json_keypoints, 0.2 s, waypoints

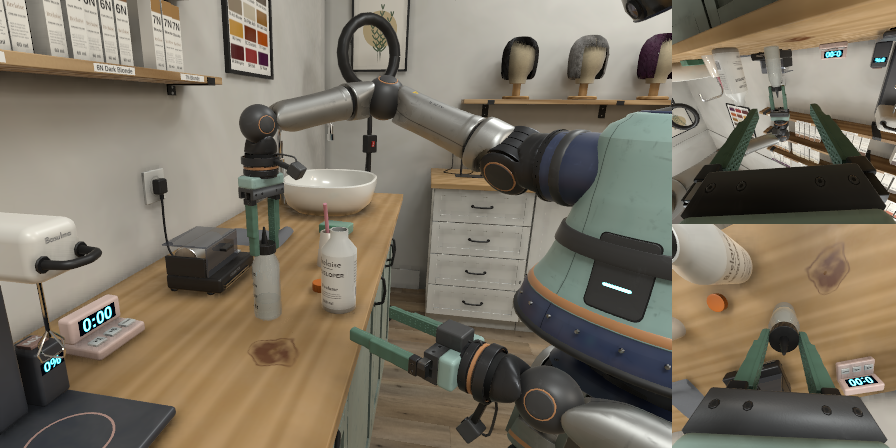R 418 -496 148, -1 0 -100, 93 37 -1, 41. L 379 -192 110, 23 -97 0, 97 23 0, 76. Camera 730 232 411, -53 -81 -27, -84 55 1
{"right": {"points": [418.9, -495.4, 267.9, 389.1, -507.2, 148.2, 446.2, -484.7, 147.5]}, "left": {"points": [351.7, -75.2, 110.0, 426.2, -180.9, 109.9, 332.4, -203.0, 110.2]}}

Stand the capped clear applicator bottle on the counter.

{"right": {"points": [419.3, -495.8, 265.4, 394.1, -505.7, 145.6, 442.3, -486.9, 145.2]}, "left": {"points": [353.2, -75.0, 109.2, 427.4, -180.9, 109.4, 333.6, -202.8, 109.9]}}
